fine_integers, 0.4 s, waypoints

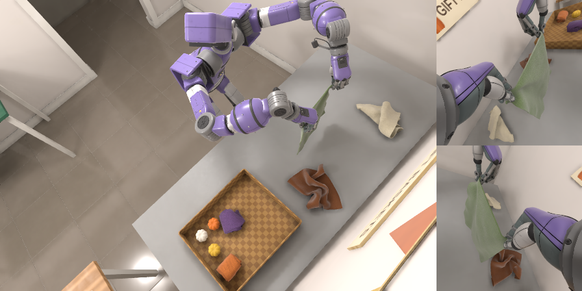R 609 -124 328, 0 0 -100, 77 64 0, 0, tips 14 39 126, 19 51 126, 3 50 126, -13 47 122. L 611 100 327, 0 1 -100, -76 65 0, 0, tips 14 -41 126, 19 -54 127, 4 -53 127, -12 -47 122. Base. Camera 817 -632 1311, -40 22 -89, 76 62 -19
60862,-12410,32794,13332,28405,-20,0,1368,3857,12554,1892,5081,12556,326,5006,12619,-1250,4732,12191,61105,9986,32748,-13070,28504,104,0,1431,-4059,12602,1927,-5407,12656,408,-5287,12713,-1231,-4693,12186,0,0,0

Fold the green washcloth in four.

60858,-12413,32800,13326,28409,-23,0,1792,6596,11474,1938,3608,12016,444,4207,12198,-1248,4786,12186,61076,9973,32743,-13089,28476,77,0,1822,-7033,11456,1952,-3730,11994,465,-4268,12192,-1230,-4715,12184,-6,-7,0
